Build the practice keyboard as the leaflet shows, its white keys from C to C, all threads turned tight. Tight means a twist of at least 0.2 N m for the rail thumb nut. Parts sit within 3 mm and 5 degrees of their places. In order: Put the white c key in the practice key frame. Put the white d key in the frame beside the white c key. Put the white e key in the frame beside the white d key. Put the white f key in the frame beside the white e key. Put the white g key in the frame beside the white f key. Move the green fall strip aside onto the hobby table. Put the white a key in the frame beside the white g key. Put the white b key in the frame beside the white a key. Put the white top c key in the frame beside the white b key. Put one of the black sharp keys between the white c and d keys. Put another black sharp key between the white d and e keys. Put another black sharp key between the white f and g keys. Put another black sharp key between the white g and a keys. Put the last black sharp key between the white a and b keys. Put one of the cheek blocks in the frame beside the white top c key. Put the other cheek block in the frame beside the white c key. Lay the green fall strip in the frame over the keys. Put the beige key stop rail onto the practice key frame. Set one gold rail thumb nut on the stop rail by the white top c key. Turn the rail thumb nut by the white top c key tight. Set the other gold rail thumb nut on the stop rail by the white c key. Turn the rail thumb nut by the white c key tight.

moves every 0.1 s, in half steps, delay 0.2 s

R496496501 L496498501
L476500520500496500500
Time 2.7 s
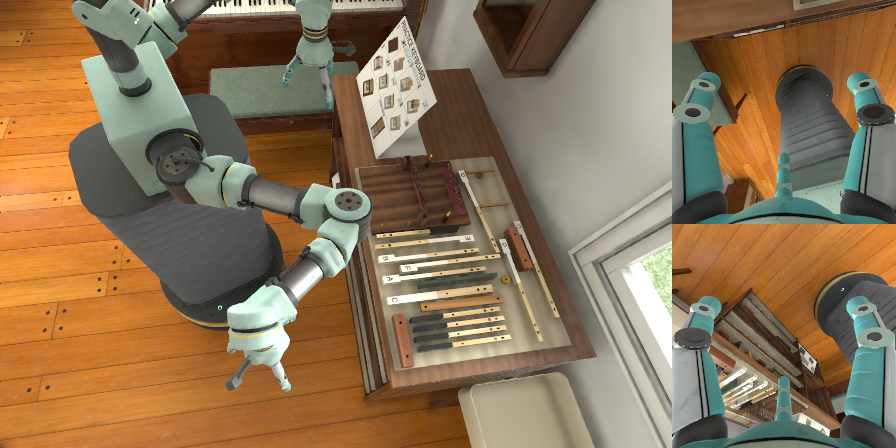C562 R475712287500600500452500588142t500418647i571541647m429541647e513664344 L495686460500600500549500413142t500582647i571459647m429459647e445636510

L443504549500488500500
L411506579500482500500
R497496503 L393508598500478500500
L386508603500478500500
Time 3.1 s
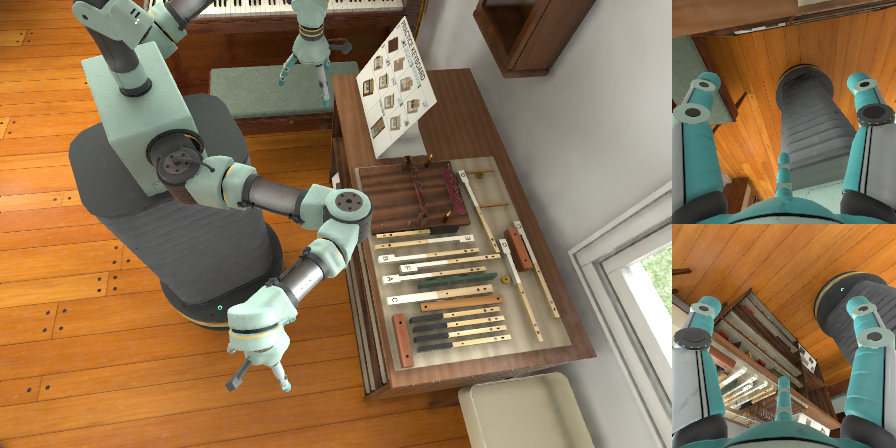C562 R475712287500600500452500588142t500418647i571541647m429541647e513664344 L491686464500600500551500414142t500582647i571459647m429459647e444636513

L385510601500476500500
L385510599500476500500
L385510599500476502500
L385510601500476502500
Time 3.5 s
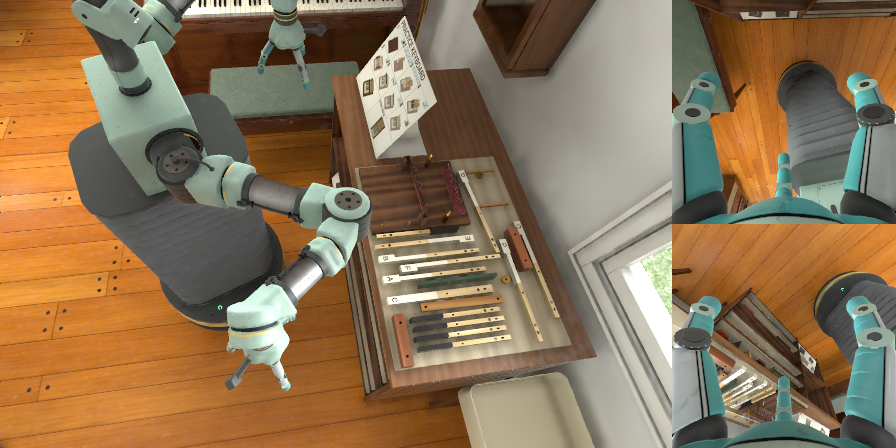C562 R475712287500600500452500588142t500418647i571541647m429541647e513664344 L474688480501600500561499421142t500582647i571459647m429459647e430638530

L386510603500476502500
L386510603500478502500
L385510601500478500500
L385510601500478500500
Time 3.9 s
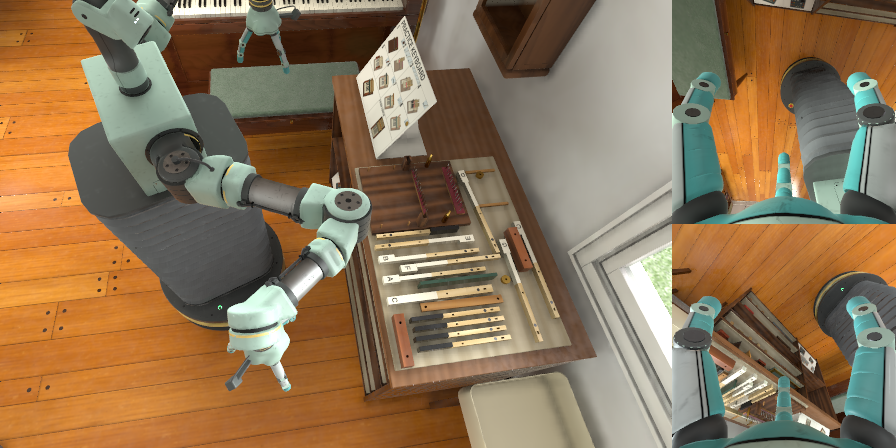C562 R475712287500600500452500588142t500418647i571541647m429541647e513664344 L457690496500600500571500430142t500582647i571459647m429459647e411642544

L385510601500476500500
L385510601500476502500
L385510601500476502500
L385510601500476502500
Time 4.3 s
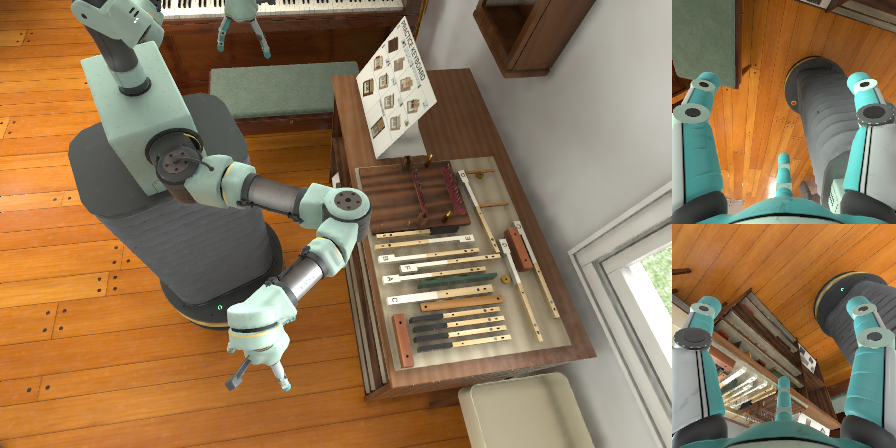C562 R475712287500600500452500588142t500418647i571541647m429541647e513664344 L439692512501600500579499439142t500582647i571459647m429459647e387646553

L385510601500476500500
L385510601500476500500
L385510599500476500500
L387510599500478502500
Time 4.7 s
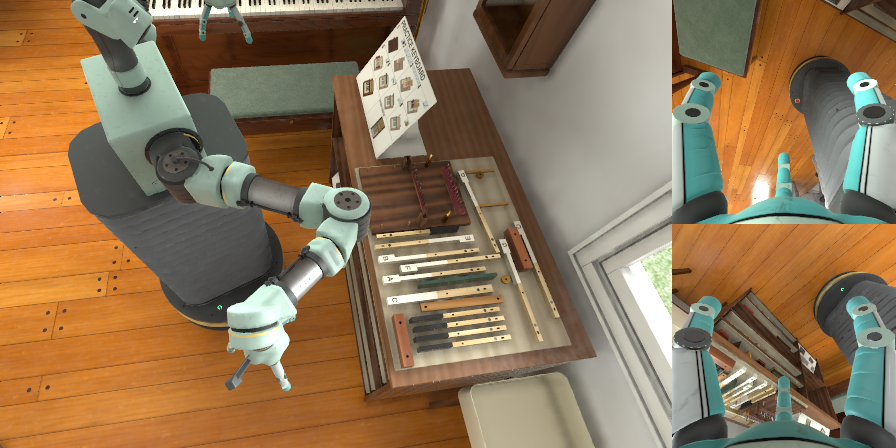C562 R475712287500600500452500588142t500418647i571541647m429541647e513665344 L422693528501600499586499450142t500582647i571459647m429459647e363653555

L387510599502478502500
L407510580500482502500
L440506552
L473502524500494502500
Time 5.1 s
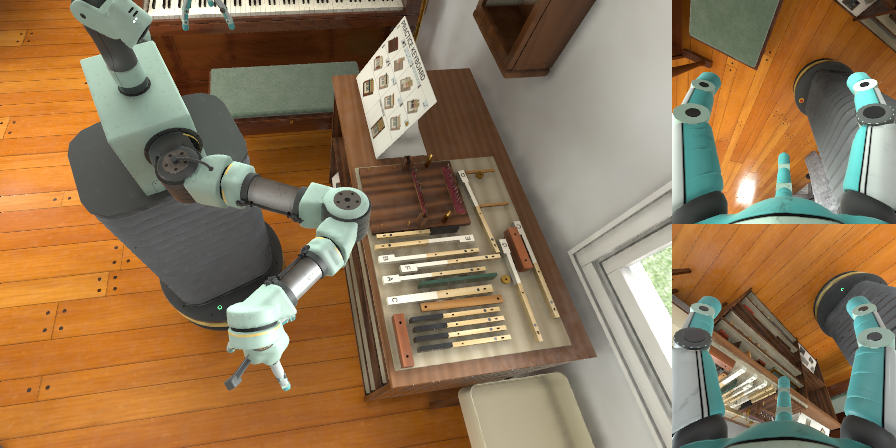C562 R475712287500600500452500588142t500418647i571541647m429541647e513665344 L403696545501600499592499462142t500582647i571459647m429459647e339666551

L492498508
hold
hold
hold
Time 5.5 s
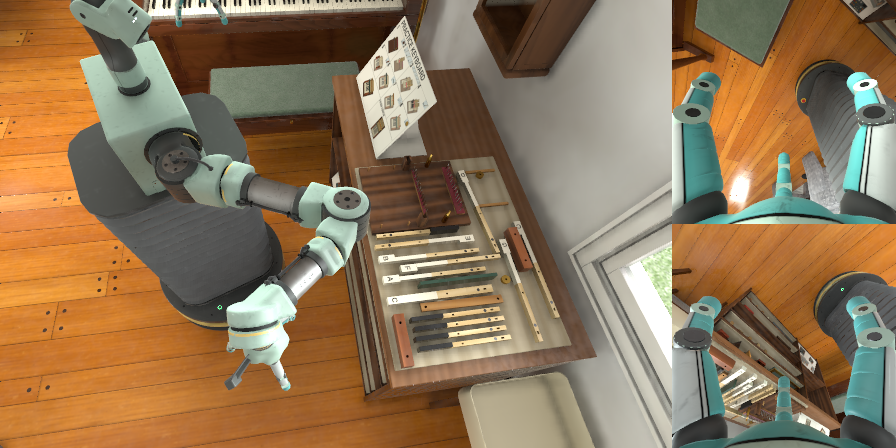C562 R475711287500600500452500588142t500418647i571541647m429541647e513665344 L400696548500600499593499464142t500582647i571459647m429459647e337668550

B499498502
R498498498 B498492509
B495484518
B493475527
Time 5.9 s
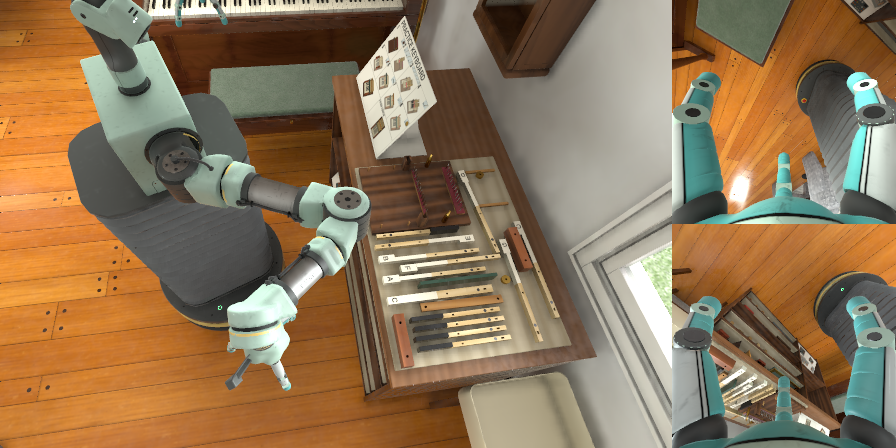C562 R476711287500600500451500587142t500418647i571541647m429541647e513665344 L399696548500600499593500464142t500582647i571459647m429459647e337668550

B491467536
B489459544
B487452552
B486446559
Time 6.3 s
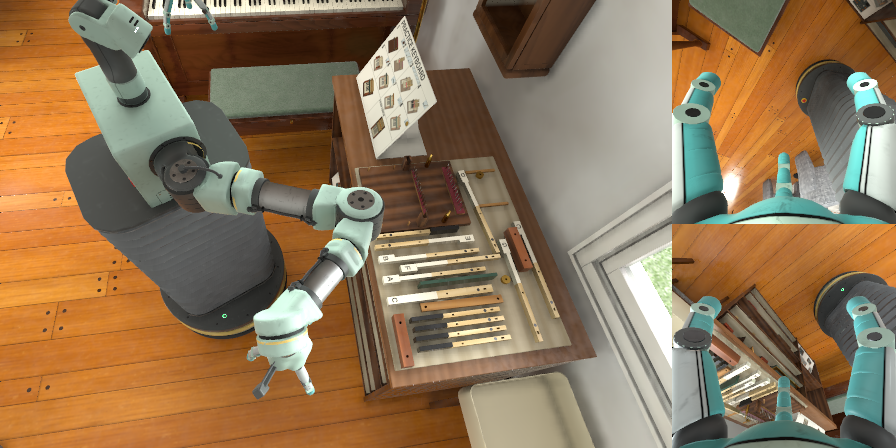C562 R492711283500600500443500582142t500418647i571541647m429541647e523665343 L389696535500600499597500474142t500582647i571459647m429459647e326668530

B486440565
B485436569
B484432573
B484429577
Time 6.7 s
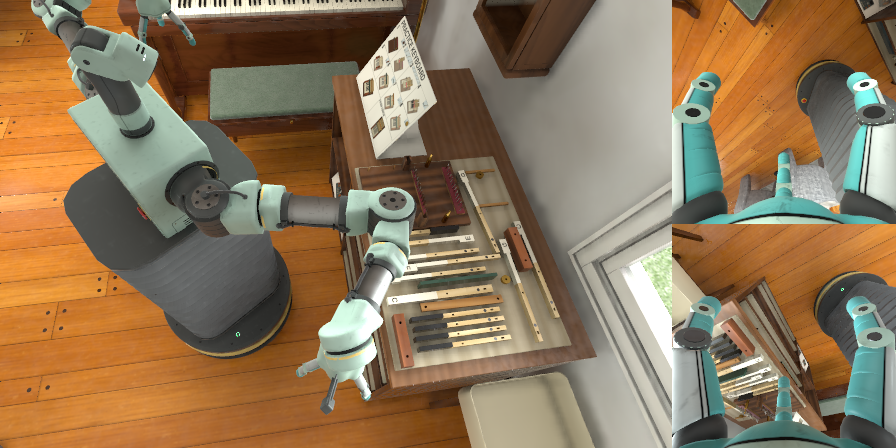C562 R516711280500600500431500572142t500418647i571541647m429541647e536665344 L376696513500600499599500490142t500582647i571459647m429459647e316668503

B484427579
B483427579
B483428578
B483430576
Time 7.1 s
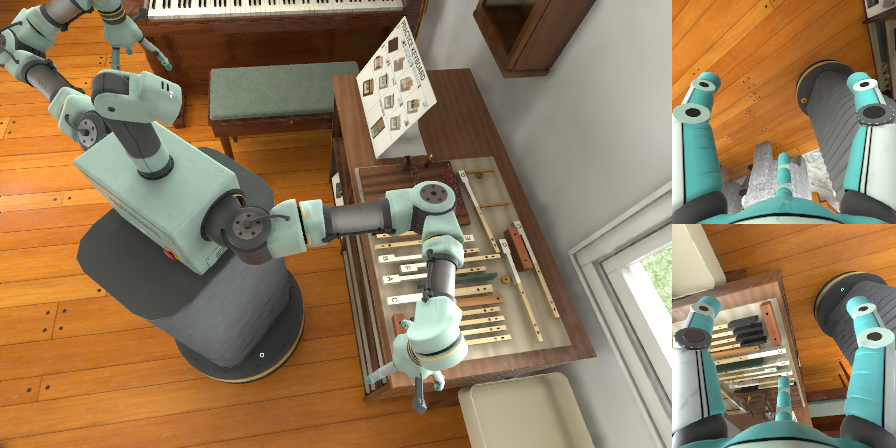C562 R553711282500600500417500555142t500418647i571541647m429541647e557665349 L364696478500600500599500512142t500582647i571459647m429459647e308668457

B484432574
B485436570
B486440565
B487446559
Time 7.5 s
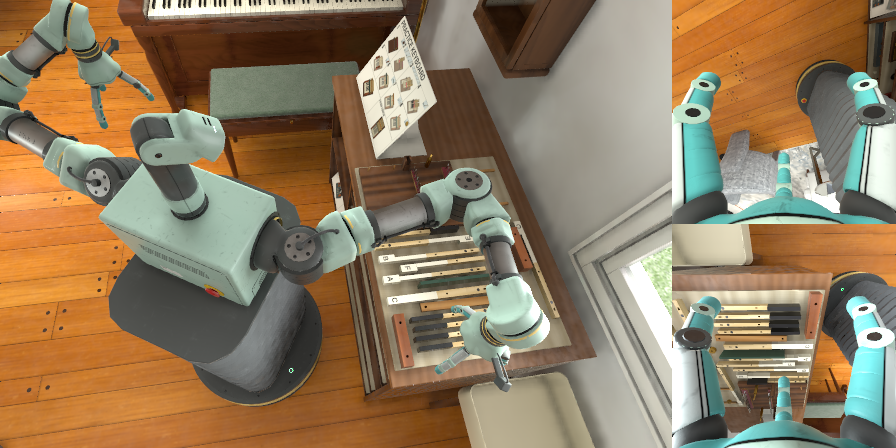C562 R587712292500600500407500536142t500418647i571541647m429541647e577665359 L360696443500600500594500533142t500582647i571459647m429459647e310668409

B488452552
B489459545
B491467537
B493475528
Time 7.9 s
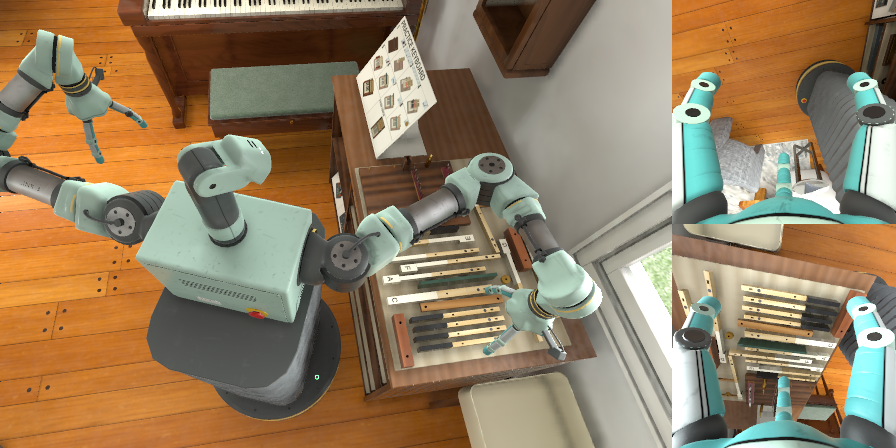C562 R611712304500600500402500520142t500418647i571541647m429541647e590665369 L363696416500600500588500548142t500582647i571459647m429459647e319668373

B495483518
B497491509
hold
hold
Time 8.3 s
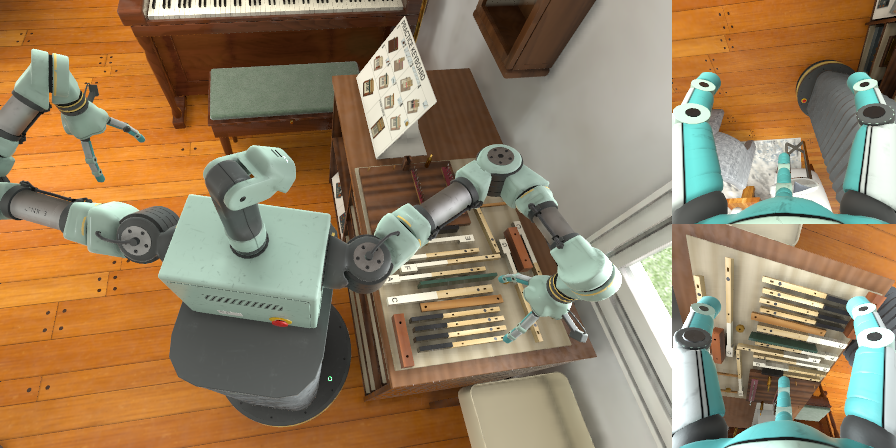C562 R621712311500600500401500513142t500418647i571541647m429541647e597665376 L365696404500600500584500554142t500582647i571459647m429459647e326668354

hold
hold
hold
hold
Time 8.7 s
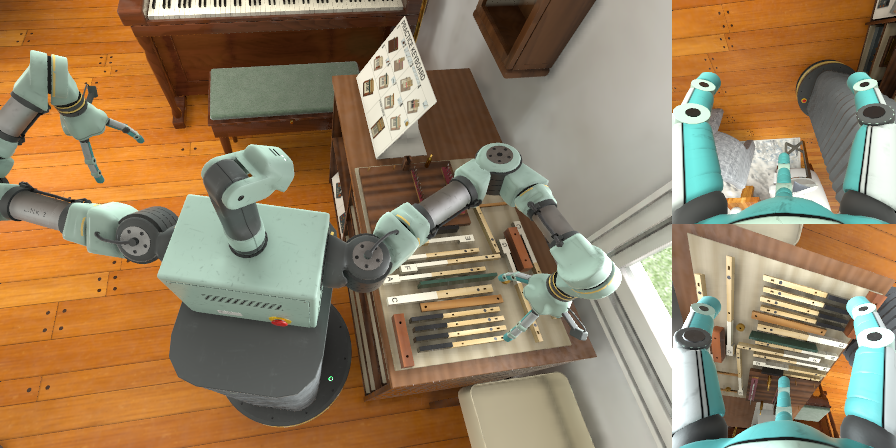C562 R620711312500600500401500513142t500418647i571541647m429541647e597665375 L365696404500600500584500554142t500582647i571459647m429459647e326668354

hold
hold
R528518517500496500500t500502500i499499500m501499500
R557540535500492500500t500510500i492495500m508495500
R583560552500488500500t500512500i490494500m510494500
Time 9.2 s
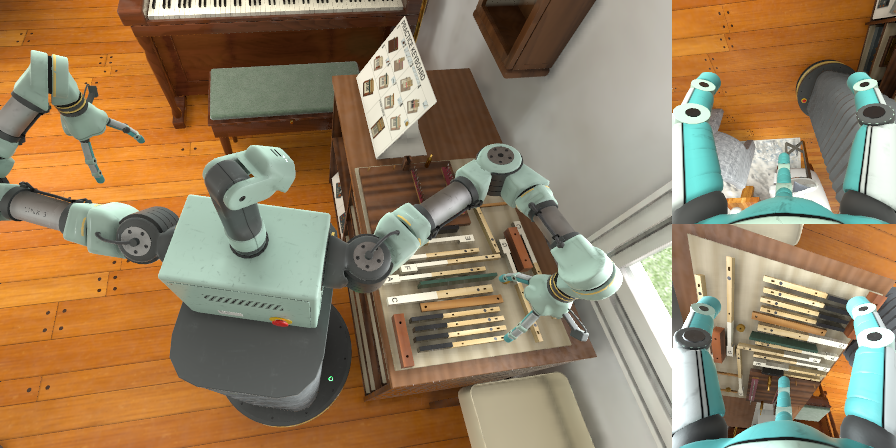C562 R620712311500600500401500513142t500418647i571541647m429541647e597665375 L365696404500600500584500554142t500582647i571459647m429459647e326668354

R593568558500486500500t500510500i491495500m509495500
R596568561500486500500t500507499i491495499m509495499
R594568559501486499500t500506500i491495500m509495500
R593568561501486499500t500505500i490495500m509495500
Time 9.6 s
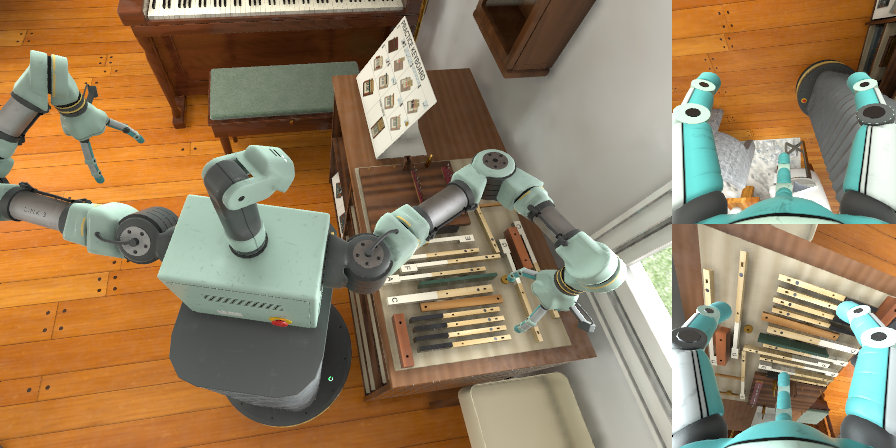C562 R631719318500600500400500508124t500430647i561535647m439535647e596672376 L365696404500600500584500554142t500582647i571459647m429459647e326668354

R593568561501486499500t500506500i490494500m510494500e506576478
R593570561501486499500t500507500i490494500m510494500e508580470
R593570561501488499500t500508500i490494500m510494500e514574459
R593572558501488499500t500508500i490494500m510494500
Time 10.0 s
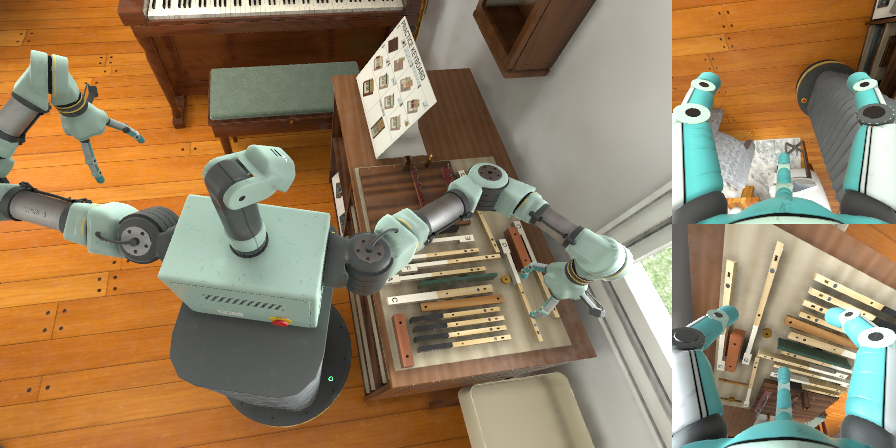C562 R646730327499600499400499500102t500438647i549529647m450529647e597683375 L365696404500600500584500554142t500582647i571459647m429459647e326668354

R591570557501488499500t500508500i490494500m510494500
R584566553501488499500t500508500i490494500m511494500
R575558548501488499500t500509500i489494500m511494500
R559544536t500512500i489494500m511494500
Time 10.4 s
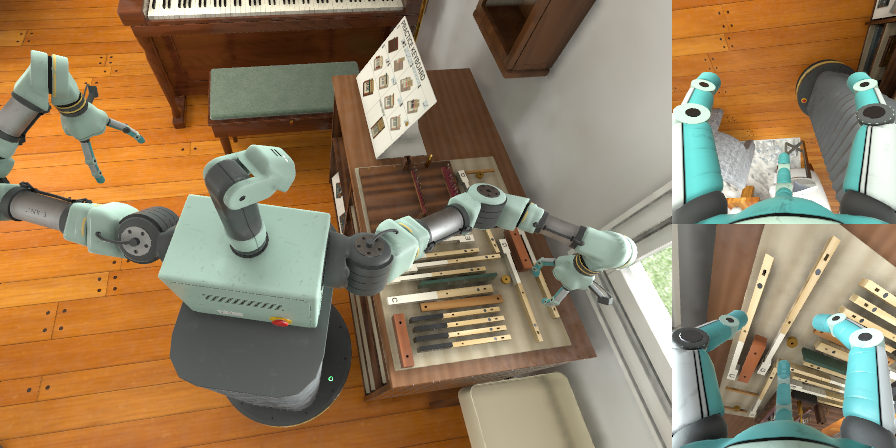C562 R660741337499600499400499493077t500448647i537521647m462521647e600694367 L365696404500600500584500554142t500582647i571459647m429459647e326668354

R541530526503494497500t500512500i489494500m511494500
R523516513501496496500t500512500i495497500m505497500
Rt500512500i495497500m505497500
Rt500512500
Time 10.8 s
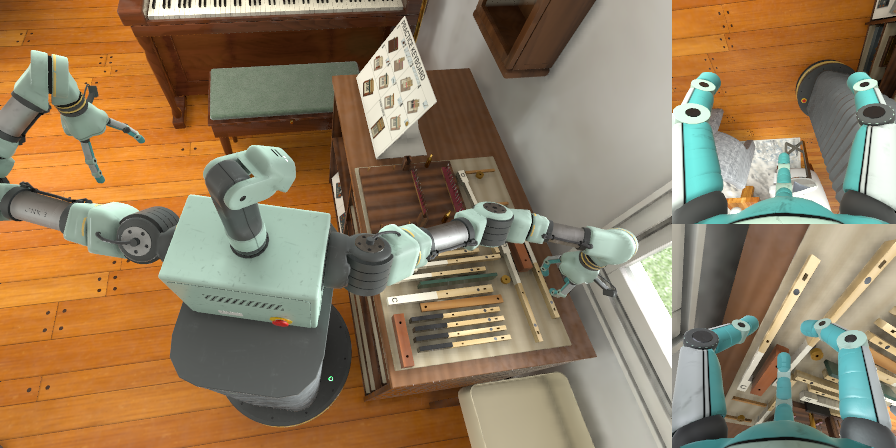C562 R671750343498600499401498488048t500461647i525514647m475514647e604697358 L365696404500600500584500554142t500582647i571459647m429459647e326668354

Rt500506498i490494496m510494496
Rt500503500i499499500m501500500
Rt500502500i501501500m499501500
hold
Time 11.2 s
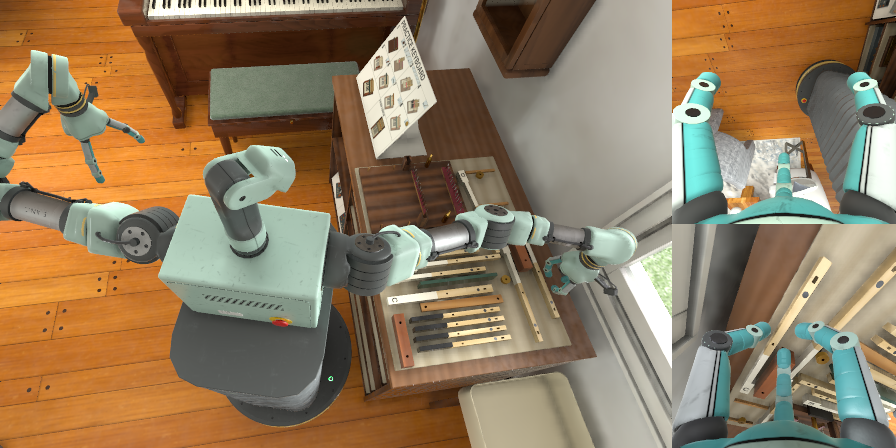C562 R672751344500600500401500487026t500475646i517510645m483510645e604698357 L365696404500600500584500554142t500582647i571459647m429459647e326668354

hold
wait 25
R497494497
hold
hold
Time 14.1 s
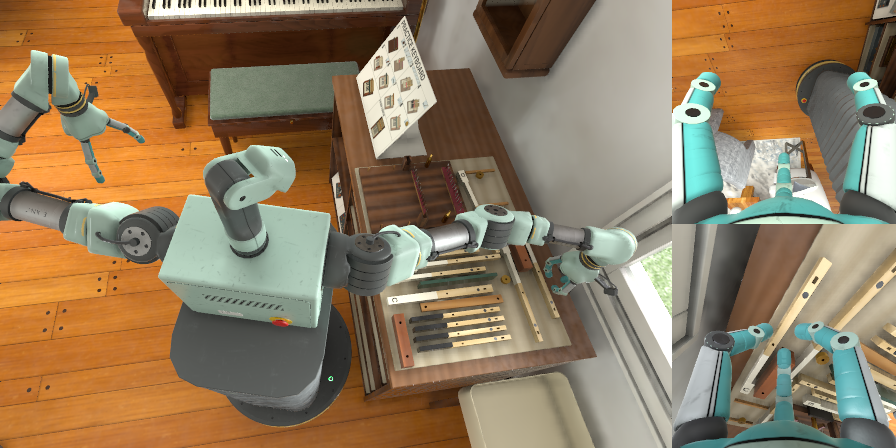C562 R672751344500600500401500487030t500477646i519512646m480511646e604698357 L365696404500600500584500554142t500582647i571459647m429459647e326668354

hold
hold
R486526507
R477552514501500501500
R475568516
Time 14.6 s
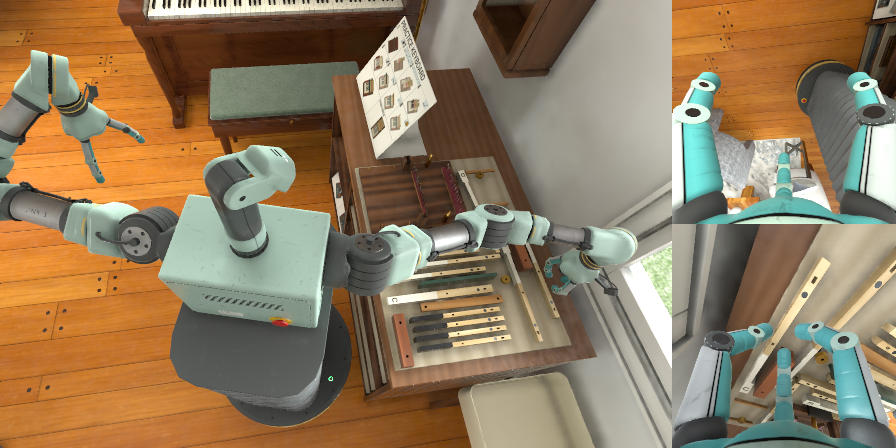C562 R672751344500600500401500487030t500477646i519512646m480511646e603698358 L365696404500600500584500554142t500582647i571459647m429459647e326668354

R485564511
R492552503
R497538500
R499522499
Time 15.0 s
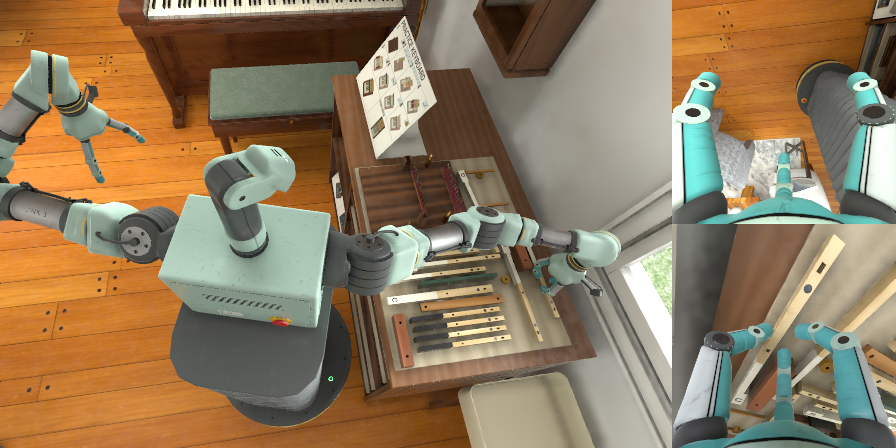C562 R669760346500600500401500487030t500477646i519512646m480512646e601703359 L365696404500600500584500554142t500582647i571459647m429459647e326668354

R499510499
hold
hold
hold
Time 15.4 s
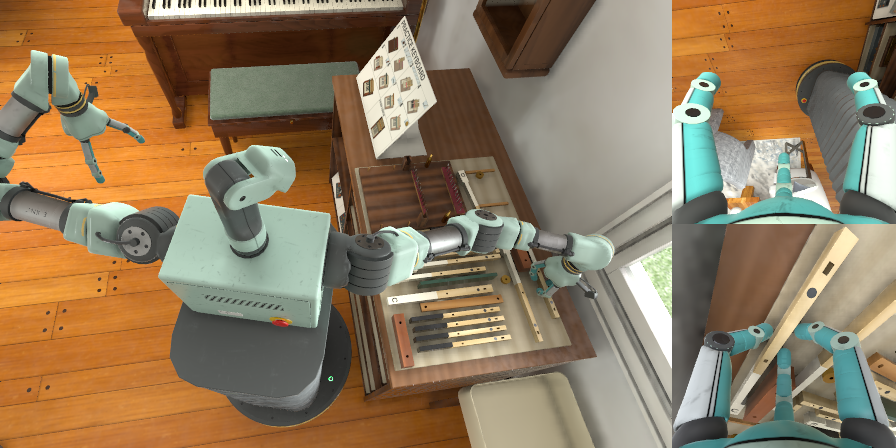C562 R669764346500600500401500487030t500477646i519512646m480512646e600705358 L365696404500600500584500554142t500582647i571459647m429459647e326668354

Rt500508500i493496500m507496500
Rt500511500i490494500m510494500
Rt500507500i495497500m505497500
Rt500505496i493495495m507495495
Rt500515490i482488486m518488486
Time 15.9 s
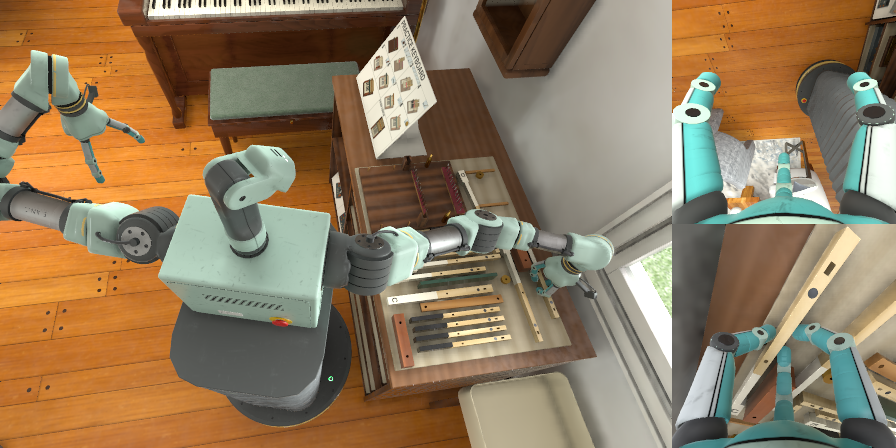C562 R669765346500600500401500487019t500483647i515509647m485509647e600706358 L365696404500600500584500554142t500582647i571459647m429459647e326668354

Rt500523484i474483478m526483478
R499492499t500524485i480485483m520485483
R499484499t500526484i483483485m518483485
R499464499t500524486i479484482m521484482
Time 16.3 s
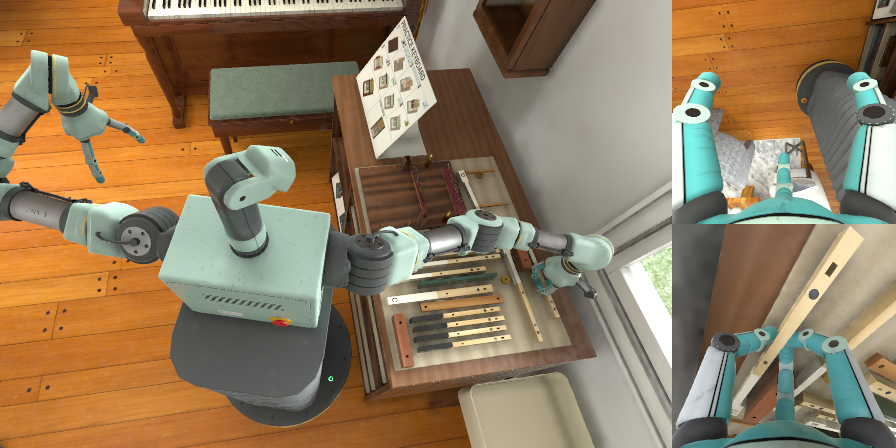C562 R669765346500600500401500487007t500484645i506507642m494507642e600706358 L365696404500600500584500554142t500582647i571459647m429459647e326668354

R499434499
R500406497
R499386499
R498378496
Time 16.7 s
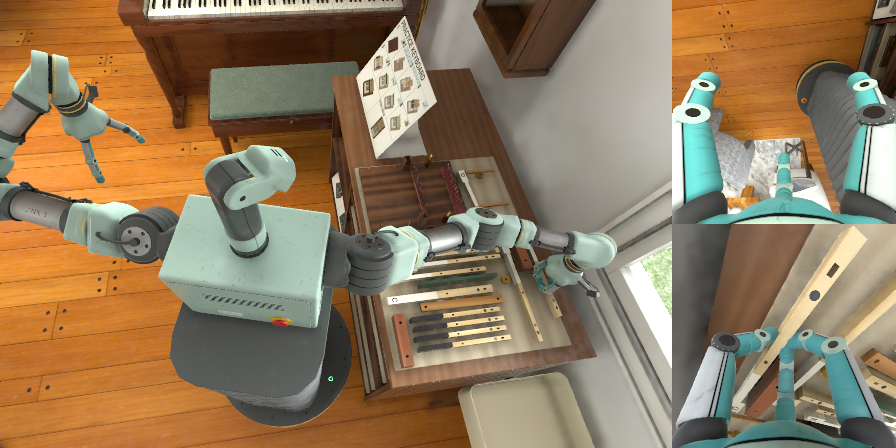C562 R669761346500600500401500487007t500484645i505507642m495507642e601704360 L365696404500600500584500554142t500582647i571459647m429459647e326668354

R498376496
R498396496
R498432496
R499466499
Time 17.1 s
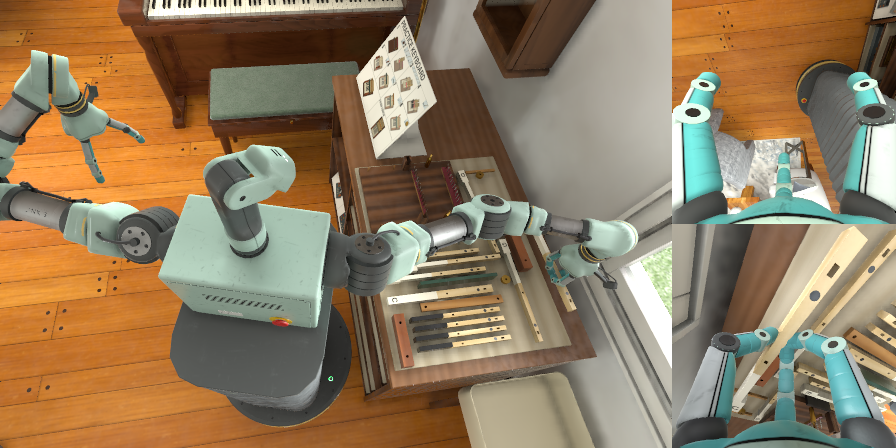C562 R669743346500600500401500486007t500484645i505507642m495507642e602694363 L365696404500600500584500554142t500582647i571459647m429459647e326668354

hold
hold
hold
R472496531500484500500e474510538
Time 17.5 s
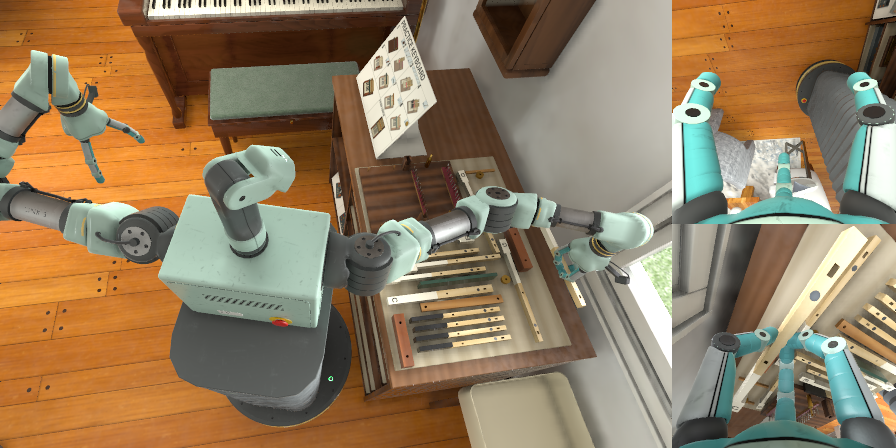C562 R669735346500600500401500487007t500484645i505507642m495507642e603688364 L365696404500600500584500554142t500582647i571459647m429459647e326668354

R443496564500468500500
R418496596503454500500
R409496606503450500500
R406496609503448500500
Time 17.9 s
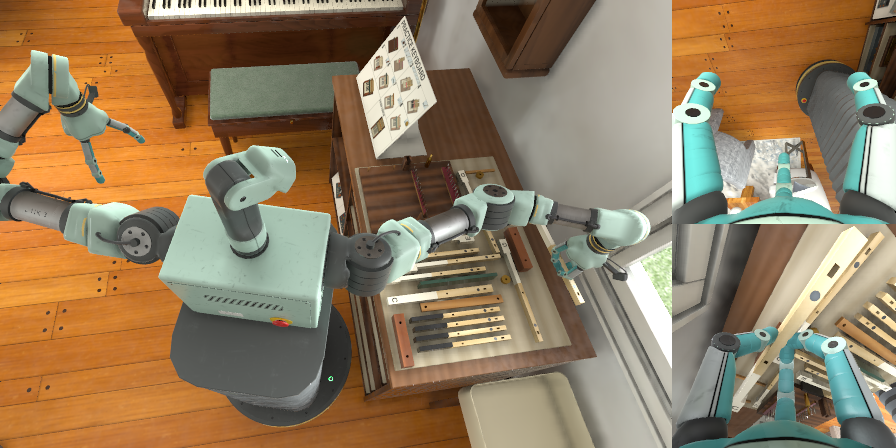C562 R666735350500600500402500481007t500484645i505507642m495507642e600689368 L365696404500600500584500554142t500582647i571459647m429459647e326668354

R407496608500448500500
R406496606501448501500
R409496606501448501500
R407496608501448501500
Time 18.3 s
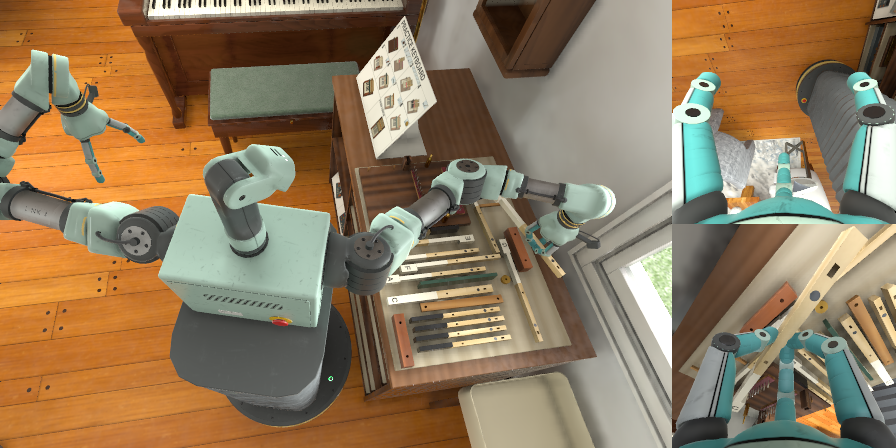C562 R653735367500600501411501455007t500484645i505507642m495507642e587688385 L365696404500600500584500554142t500582647i571459647m429459647e326668354

R408496608501448501500
R408496608501448501500e397496559
R407496608501450501500
R410498608501450501500
